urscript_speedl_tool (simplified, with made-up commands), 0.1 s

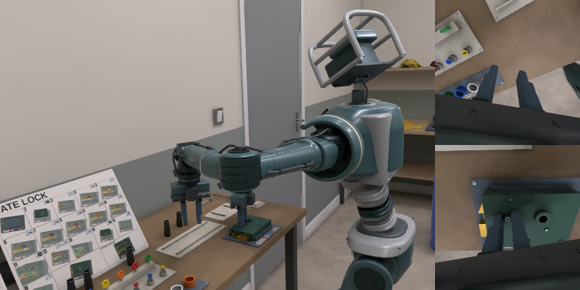R 60 553 1240, -1 100 0, 39 1 92, 14. L -101 448 1045, 0 100 1, 97 0 26, 30. Base. Camera 595, -1 21 98, 100 5 0

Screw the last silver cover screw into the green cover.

right: speedl(in_tool([0.000, 0.000, 0.000, 0.02, 0.00, -2.21]), a=5)
right: rq_move(223)
left: speedl(in_tool([0.000, 0.000, 0.000, 0.00, 0.00, 0.00]), a=5)
left: rq_move(184)
set_base([0.000, 0.000, 0.00])
